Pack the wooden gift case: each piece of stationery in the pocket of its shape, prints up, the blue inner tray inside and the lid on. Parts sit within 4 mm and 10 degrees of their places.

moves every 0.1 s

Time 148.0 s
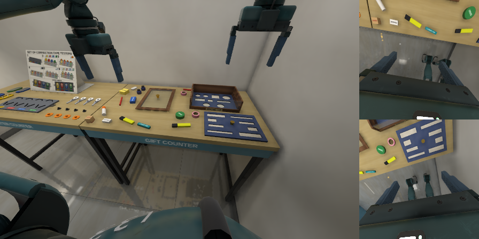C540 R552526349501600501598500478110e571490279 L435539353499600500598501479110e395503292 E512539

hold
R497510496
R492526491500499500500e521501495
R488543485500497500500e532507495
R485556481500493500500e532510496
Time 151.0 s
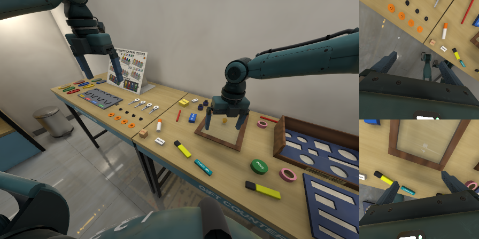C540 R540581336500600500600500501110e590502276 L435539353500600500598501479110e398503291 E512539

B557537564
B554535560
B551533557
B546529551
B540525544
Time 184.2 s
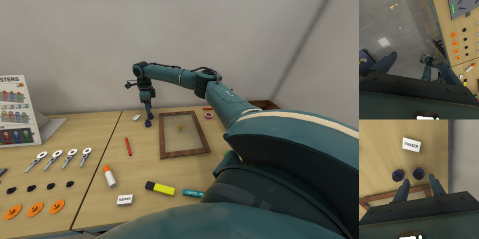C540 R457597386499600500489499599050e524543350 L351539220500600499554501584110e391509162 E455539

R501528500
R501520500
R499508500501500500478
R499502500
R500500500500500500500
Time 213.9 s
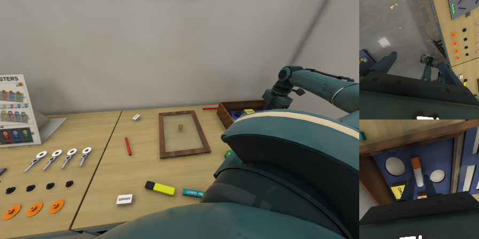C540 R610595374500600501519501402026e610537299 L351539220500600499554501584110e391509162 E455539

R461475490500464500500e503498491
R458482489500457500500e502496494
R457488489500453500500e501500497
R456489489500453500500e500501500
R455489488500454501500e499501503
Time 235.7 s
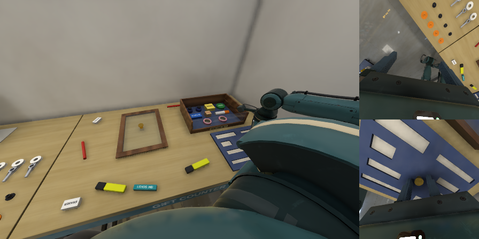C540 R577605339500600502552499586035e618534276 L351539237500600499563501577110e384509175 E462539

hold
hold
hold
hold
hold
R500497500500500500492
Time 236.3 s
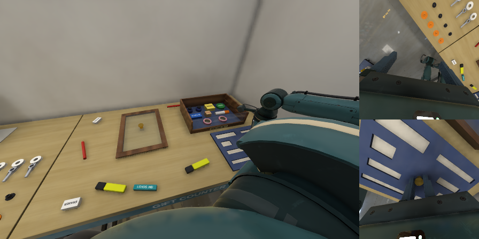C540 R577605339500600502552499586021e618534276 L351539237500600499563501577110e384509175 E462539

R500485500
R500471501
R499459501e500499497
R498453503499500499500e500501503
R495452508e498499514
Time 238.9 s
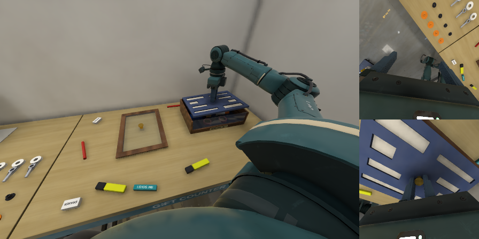C540 R543581389504600497552500585021e585543332 L351539237500600499563501577110e384509175 E462539

R500507500
R498506501
R497505502
R497507501
R499510500501500501500
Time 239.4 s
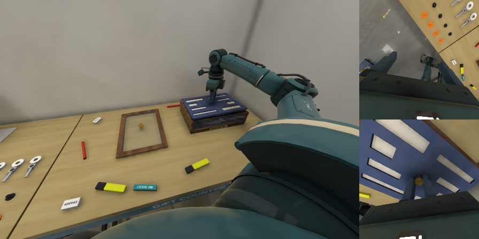C540 R542585390504600497552500585021e585544332 L351539237500600499563501577110e384509175 E462539

R500515500502500503500
R500518500503500503500
R500516499503500502500
R500512500502500502500
R500507500
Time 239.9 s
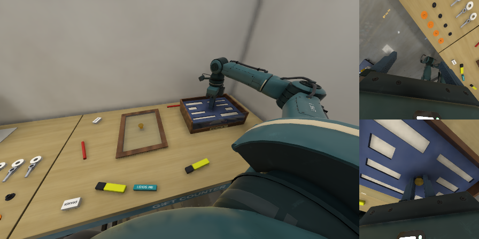C540 R542593389500600501552499585021e589545330 L351539237500600499563501577110e384509175 E462539

hold
hold
hold
R500500500499500500510
R500500500500500500506
hold
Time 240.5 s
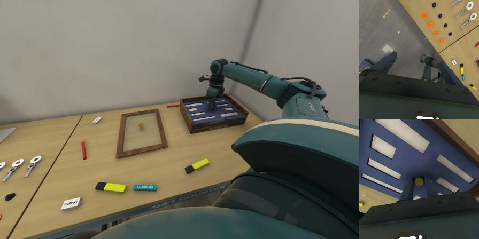C540 R542593390500600501552499585027e589545330 L351539237500600499563501577110e384509175 E462539

hold
R500491499
R500476499
R495465495
R486463488499499500500
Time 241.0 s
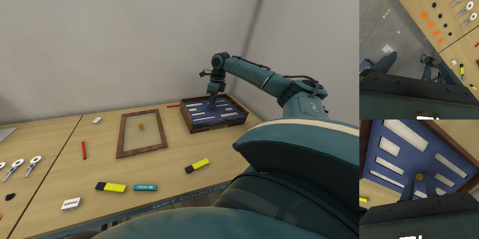C540 R542585389499600502552499585027e589544330 L351539237500600499563501577110e384509175 E462539

R473474478499497500500
R461491467500495500500
R453504459500493500500
R450508456500491500500
R449509456499490500511e484503511
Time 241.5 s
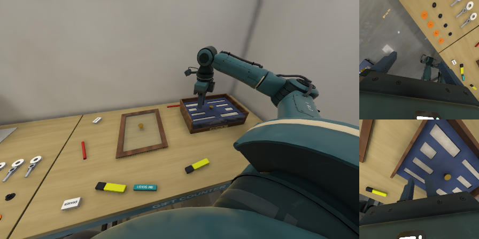C540 R522580371500600502543498590027e585544333 L351539237500600499563501577110e384509175 E462539

R449509456499489500500
R449508456500489501500
R449508455500489501500
R449508455499489500500
R449508456499489500500
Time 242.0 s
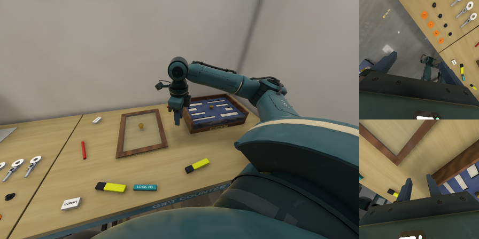C540 R498584350499600502526498596038e568548341 L351539237500600499563501577110e384509175 E462539

R449508456499489500500
R449508456500489501500e446505510
R449508455500489501500e445496507
R449508456500489501500e442495503
R450508457499490500500e440500498
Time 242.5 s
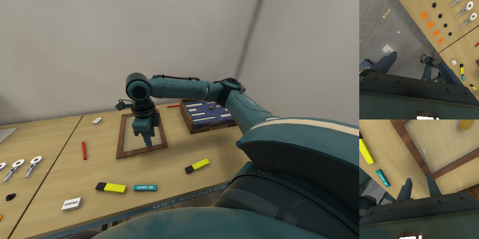C540 R468589324499600501505499600038e540549346 L351540237500600499563501577110e384509175 E462539

R450508457499490500500e438503492
R449507456500489501500e439502487
R450508456500489501500e442503482
R450508456500490501500e442503476
R449508456500492501500e444502471
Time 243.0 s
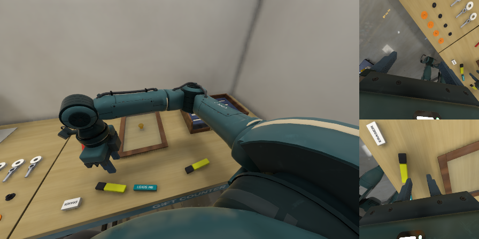C540 R445592303499600501487499599038e507551338 L351539237500600499563501577110e384509175 E462539

R450509457500494501500e447500467
R452509459500496501500
R458509464
R469508474
R482506485
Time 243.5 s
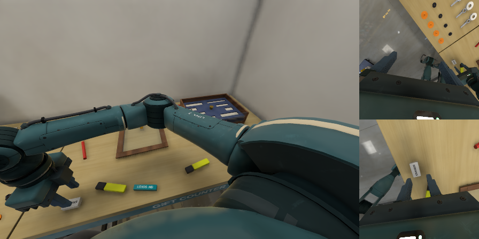C540 R420597281499600501479499598038e484551320 L351539237500600499563501577110e384509175 E462539

R492503495
hold
R500500501
hold
R500505500
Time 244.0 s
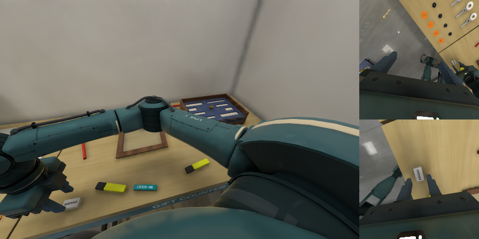C540 R418598279498600501479499598038e483551318 L351539237500600499563501577110e384509175 E462539

R500515500
R500520500
R500517500499499500500
R500510501
R500506501500500500500
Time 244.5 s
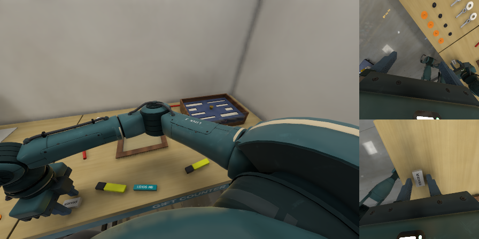C540 R418605279498600500479500598038e483555318 L351539237500600499563501577110e384509175 E462539

R500503500500500500481
hold
hold
hold
hold
hold
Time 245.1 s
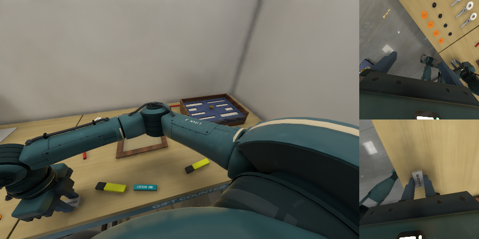C540 R418606279498600500479500598023e483556318 L351539237500600499563501577110e384509175 E462539

R502492502500500500495
R506478505
R518469513500503500500
R534468525500508499500e526485529
R546474534500514499500e540488537
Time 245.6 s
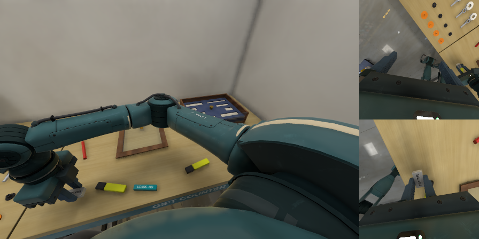C540 R425595285498600500484500599023e489551325 L351539237500600499563501577110e384509175 E462539

R552480539500521500500e548492537
R555486540500529499500e556488536
R556490540500535499500e561487532
R556493540499539499500e563492525
R556495541499541499500
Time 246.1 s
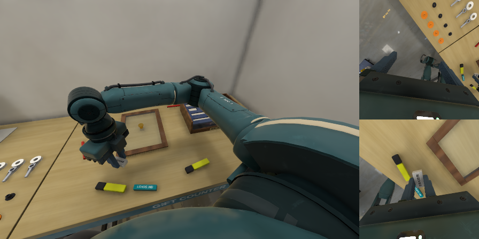C540 R453588305498600501536500593023e519546343 L351539237500600499563501577110e384509175 E462539

R556495541500541499500
R555496540500541499500
R556496540500542499500
R556496540499542499500
R556496541500541500500
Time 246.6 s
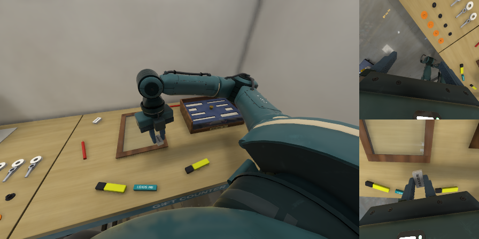C540 R482585327498600501590501544023e555545345 L351539237500600499563501577110e384509175 E462539

R555496540500540500500
R555496540500540499500
R555495540500540499500
R555495540500541499500
R555495540500541500500
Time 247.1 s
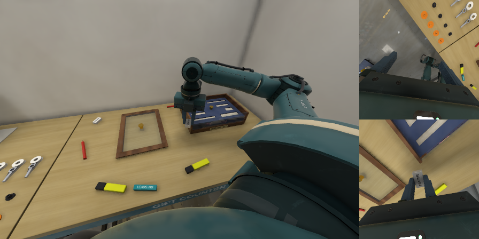C540 R511583348499600501596502472023e584543333 L351539237500600499563501577110e384509175 E462539

R554496540500540500500
R554496540500540500500
R554496540500539499500
R555497541500538499500
R554499540501533499500
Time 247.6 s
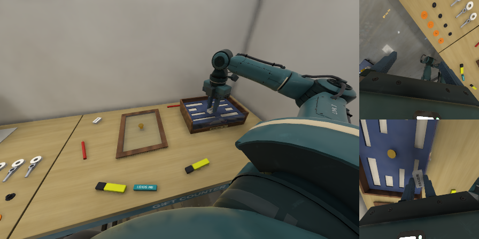C540 R540581370499600500553501415023e597540322 L351539237500600499563501577110e384509175 E462539

R555501540501527499500
R553506539501519500500
R549513537500511500500
R538519529501505499500
R522522517
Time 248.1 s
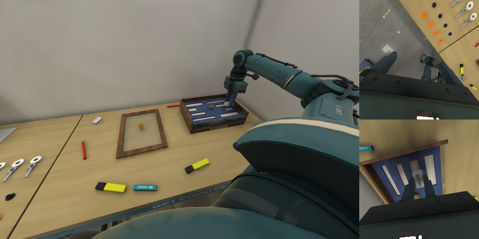C540 R566586388499600500523501403023e599540321 L351539237500600499563501577110e384509175 E462539

R509518508
R502509503500499500500
hold
hold
hold
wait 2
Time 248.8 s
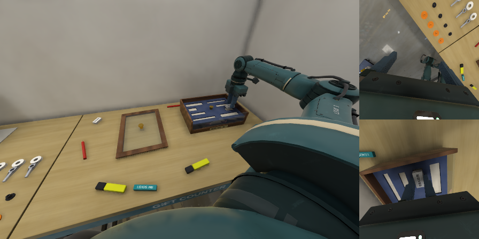C540 R568590391499600501524501403023e599541321 L351539237500600499563501577110e384509175 E462539

R499500500
hold
hold
hold
R499503499
R499507499500500499500
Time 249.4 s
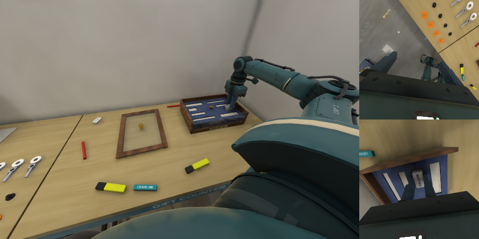C540 R567591390499600501524501403023e599541321 L351539237500600499563501577110e384509175 E462539

R500509500
R500508500
R500505500
hold
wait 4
R501500500
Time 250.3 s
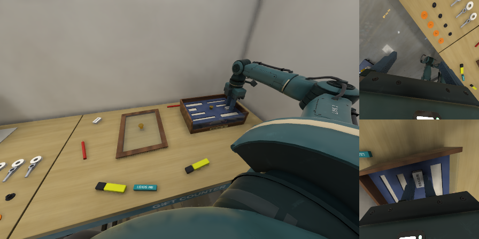C540 R567594390500600501524501403023e599541321 L351539237500600499563501577110e384509175 E462539

hold
hold
hold
R500500500500500500510
R500500500500500500506
hold
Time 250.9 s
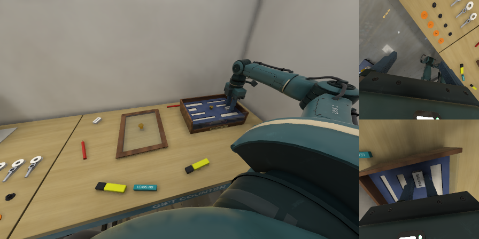C540 R568594390500600501524501403030e599541321 L351539237500600499563501577110e384509175 E462539

hold
R499493500500499500500
R499480499500498500500
R494474495500488500500
R487479488500472500500
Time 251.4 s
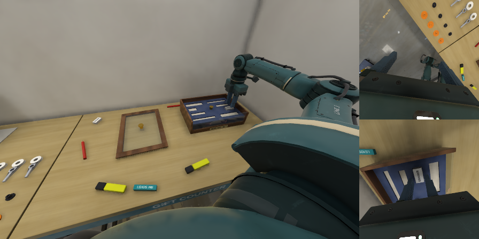C540 R567587390500600501530501405029e599541321 L351539237500600499563501577110e384509175 E462539

R480486483500460500500
R477493481500456500500
R476496480500455500500
R475497479499455500500
R477497480499465501500
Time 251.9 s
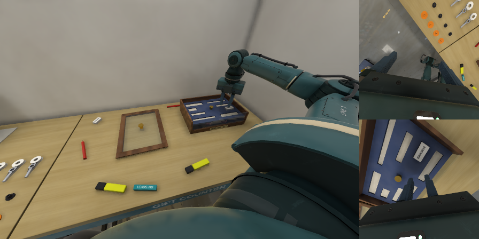C540 R555583380500600502589501454029e600540319 L351539237500600499563501577110e384509175 E462539

R479496482499481501500
R486496487500493500500
R493498494
hold
hold
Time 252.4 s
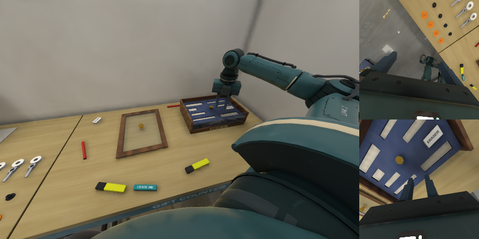C540 R549582374499600502596501470029e600539319 L351539237500600499563501577110e384509175 E462539

hold
B500501499
B495506490
B486514475
B478521460
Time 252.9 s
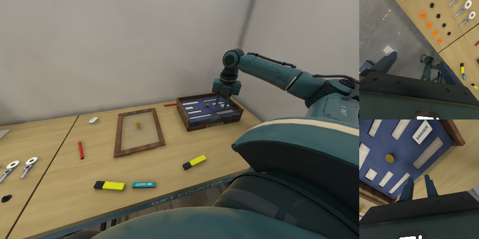C540 R549582374499600501595501470029e599539322 L351539237500600499563501577110e385509174 E462539

B474524455
B477522460
B486514474
hold
hold
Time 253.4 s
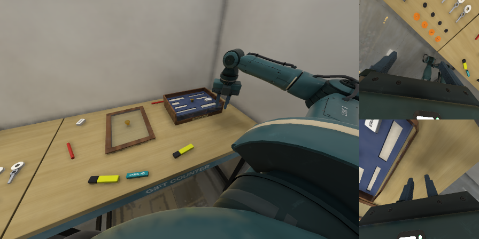C540 R549582374499600502595501470029e601539318 L351539237500600499563501577110e384509175 E462539

hold
hold
hold
hold
R488500490500499500500
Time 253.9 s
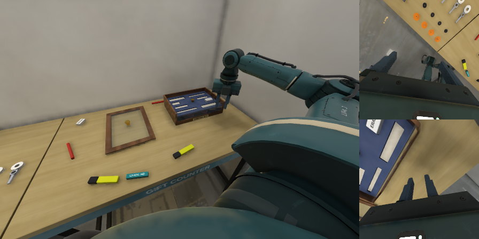C540 R549582374499600502595501470029e600539319 L351539237500600499563501577110e384509175 E462539

R473500478500496500500
R460503467500487500500
R452507461500477500500
R448509457500466500500
R447509456500458500500
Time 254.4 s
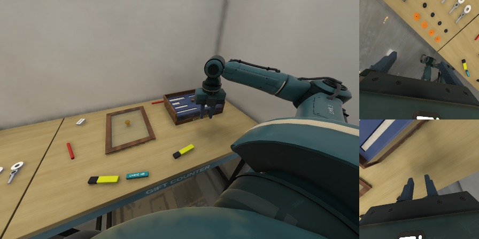C540 R526584355499600502600501509029e596542324 L351539237500600499563501577110e384509175 E462539

R448510457499455500500
R447511456499454500500
R447511456499454500500e458514528
R448510457500454500500e450514527
R447510457500454500500e444514526
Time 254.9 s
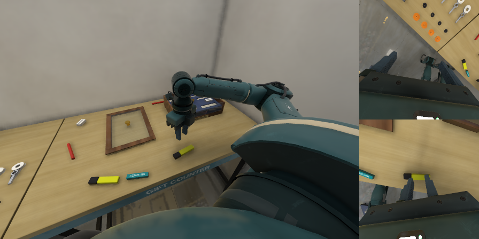C540 R498590332499600502559499580029e575549338 L351540237500600499563501577110e384509175 E462539

R447511457500454500500
R447510457499455500500
R448511457499459500500
R449511458500469501500e432502503
R452511460500479501500e438495499
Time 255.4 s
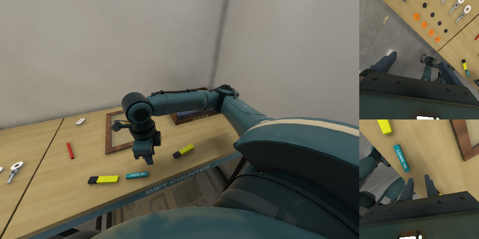C540 R471595309499600501493499600029e539555345 L351539237500600499563501577110e384509175 E462539

R463510469500490501500
R474509478
R487505490
R495502497
hold
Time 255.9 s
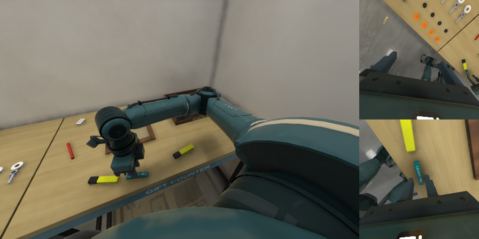C540 R461599301498600501488499599029e524555343 L351539237500600499563501577110e384509175 E462539

R500500500
R501501500
R500510501
R499519501
R499518501
R500513500
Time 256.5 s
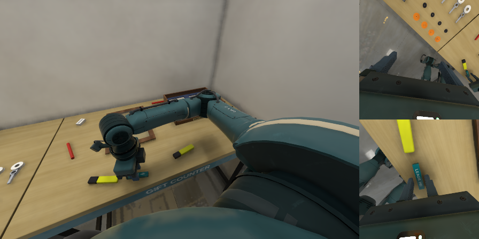C540 R461604301498600501488499599029e525558342 L351539237500600499563501577110e384509175 E462539

R500507500
R500504500500500500480
hold
hold
hold
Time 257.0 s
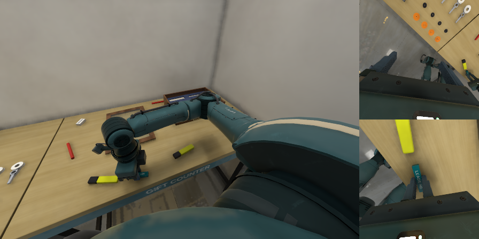C540 R461606301498600501488499599015e525559342 L351539237500600499563501577110e384509175 E462539

hold
hold
R501498502
R504487508
R508476518
R515471536500499500500
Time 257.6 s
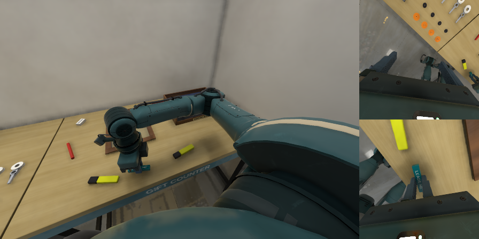C540 R464600306498600501488499599015e528557343 L351539237500600499563501577110e384509175 E462539

R521473551500497500500
R525476559500496500500
R526479561500495499500
R526481562500494499500
R526483561501493500500
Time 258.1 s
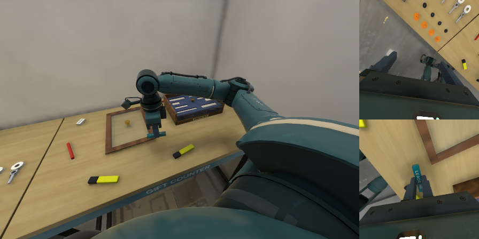C540 R477588338499600500479500598015e549549345 L351539237500600499563501577110e384509175 E462539

R527484561501493500500e527486497
R527484562501494500500
R527486562501494500500
R526488563501494500500
R527492564501494499500
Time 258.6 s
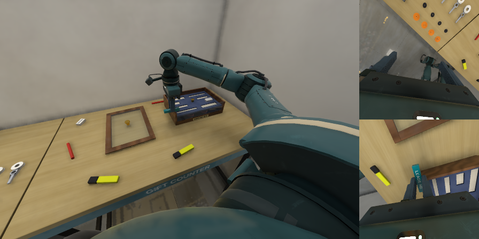C540 R491580371498600500468499595015e560544344 L351539237500600499563501577110e384509175 E462539

R526497562501494499500
R525508559501495500500
R521518552
R514525534
R505524515
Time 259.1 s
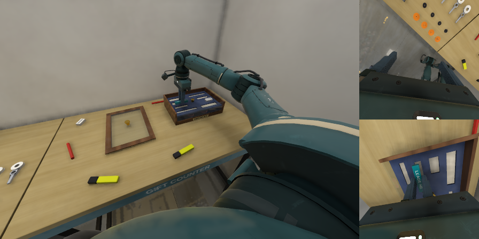C540 R501587395499600501463499593015e557545344 L351539237500600499563501577110e384509175 E462539

R501516504
hold
hold
hold
R499503500
R499505500499499500500
